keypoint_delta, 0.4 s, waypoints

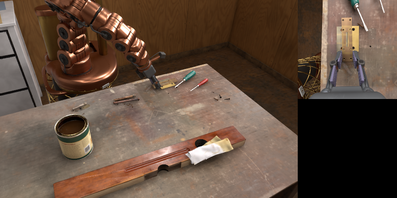R 38 676 954, 41 89 22, 47 0 -88, 30. Camera 697, 0 63 78, 100 -1 0

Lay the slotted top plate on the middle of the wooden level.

R498455483515499473487499526
